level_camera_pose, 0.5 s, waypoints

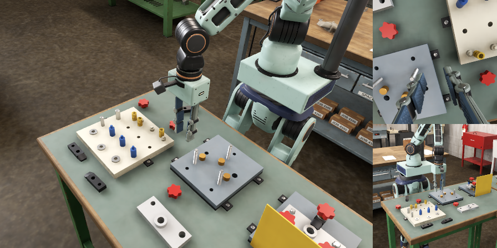R 33 558 633, 1 100 0, -68 0 74, 36. Base. Camera 1543, 4 65 76, 100 -7 0
R508639408501600500432500574036 B500500500

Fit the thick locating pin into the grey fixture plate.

R468644437500600500432500574036
